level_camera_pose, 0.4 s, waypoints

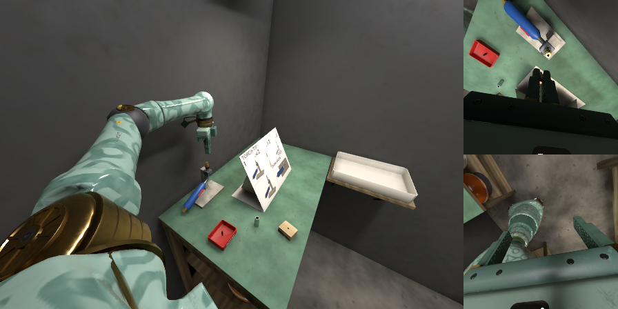R 386 266 -101, 0 100 0, 67 0 -74, 110. L -108 366 636, 2 100 0, 12 0 99, 6. Base. Head 48 31. Camera 1503, 0 52 85, 100 0 0
R596567225500600500567500426110 L473592409502600500512500599006 B500500500 E500500

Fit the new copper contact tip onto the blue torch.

R597567225 L469598413502600500506500600000
